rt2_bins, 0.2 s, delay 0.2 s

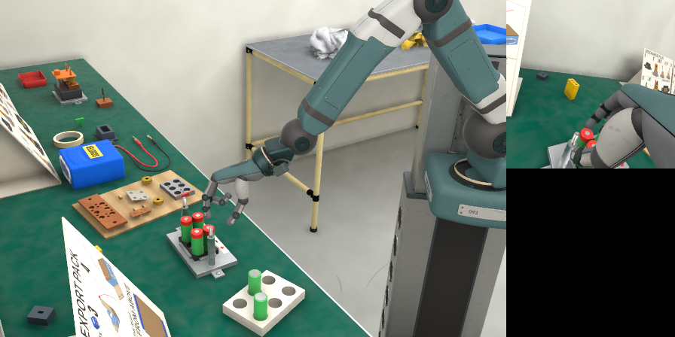R 239 -555 131, 34 -20 -92, -12 -98 17, 20, tips 15 22 124, 15 71 126, 6 43 74. Base. Camera 1190 -342 776, -87 -13 -48, -15 99 1

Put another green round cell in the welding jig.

0 135 134 128 124 147 150 198 128 128 128 128 128 128 128 128 128 128 128 128
